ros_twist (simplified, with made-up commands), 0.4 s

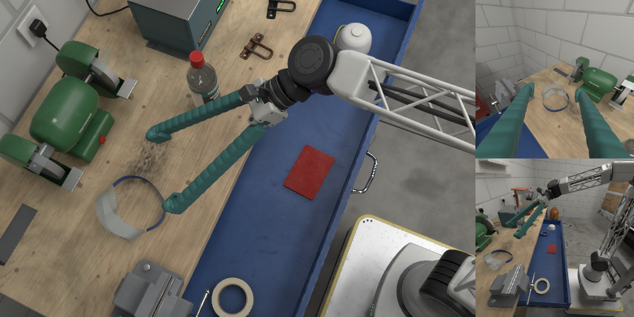R 801 95 375, 61 55 -56, 65 -76 -4, 147. Camera 451 319 1329, 21 -30 -93, -91 -41 -7

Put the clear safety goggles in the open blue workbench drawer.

twist: {linear: {x: 0.031, y: 0.094, z: -0.053}, angular: {x: 0.08, y: -0.18, z: -0.56}}
gripper: {position: 0.105}
